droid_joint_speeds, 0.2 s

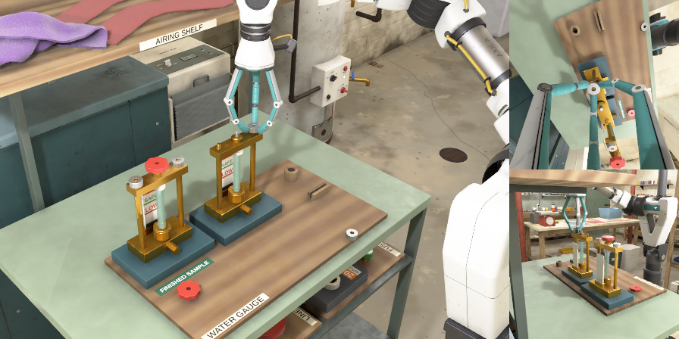R joints 123 17 -110 70 -60 91 97, 580 -1 231, 0 0 -100, -66 75 0, 21, tips 0 -18 198, 14 8 198, -15 7 199. Torso joints 335. Base. Camera -220 805 889, 58 -59 -56, -70 -71 2

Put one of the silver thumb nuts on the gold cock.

[0.12, -0.03, -0.22, 0.02, 0.19, -0.12, 2.02, 0.97, 0.000, 0.000, 0.000, 0.000, 0.000, 0.000, 0.000, 0.000, 0.000, 0.000, 0.000, 0.000, 0.00]
